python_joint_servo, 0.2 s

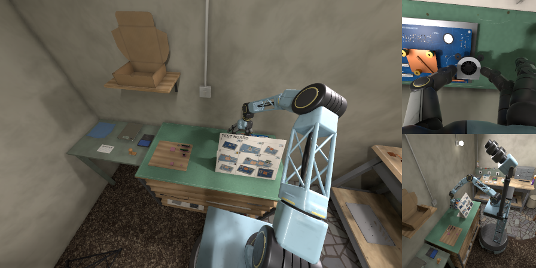R joints 12 59 30 83 -34 48 -68, 826 91 899, -1 1 -100, -13 99 1, 52, tips 0 -39 176, 30 106 171, 0 36 178, -30 106 171. Torso joints 592. Base. Head 15 48. Camera 16 223 1742, 65 17 -74, 26 -97 0
arm.servo_j([0.206, 1.022, 0.515, 1.449, -0.587, 0.838, -1.192])
arm.gripper.move(0.052)
arm.move_thumb(0.000, -0.039, 0.176)
arm.move_index(0.030, 0.106, 0.171)
arm.move_middle(0.000, 0.036, 0.178)
arm.move_ring(-0.030, 0.106, 0.171)
torso.move(0.592)
base.move(0.000, 0.000, 0.000)
head.move(0.260, 0.836)

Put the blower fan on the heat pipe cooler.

arm.servo_j([0.232, 1.042, 0.523, 1.422, -0.605, 0.852, -1.211])
arm.gripper.move(0.037)
arm.move_thumb(0.000, -0.036, 0.175)
arm.move_middle(0.000, 0.031, 0.177)
torso.move(0.591)
